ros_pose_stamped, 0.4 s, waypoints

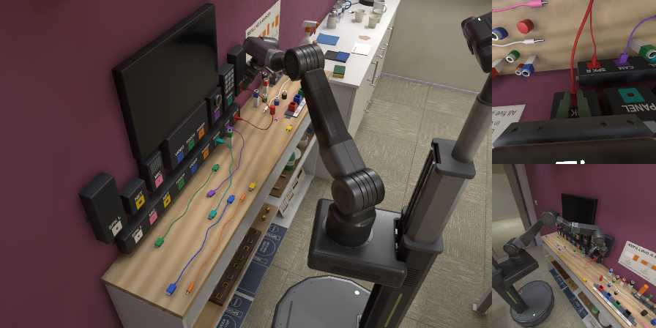R 559 -586 185, 42 -8 -90, 18 98 0, 11. Base. Camera 174 894 1113, 19 -72 -67, -97 -25 0
pose: {position: {x: 0.5595, y: -0.5858, z: 0.1853}, orientation: {x: 0.088, y: 0.972, z: -0.019, w: 0.219}}
gripper: {position: 0.0110}
base: {forward: 0.0000, left: 0.0000, turn_left: 0.000}

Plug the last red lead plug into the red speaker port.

pose: {position: {x: 0.5604, y: -0.5858, z: 0.1851}, orientation: {x: 0.088, y: 0.971, z: -0.021, w: 0.223}}
gripper: {position: 0.0260}
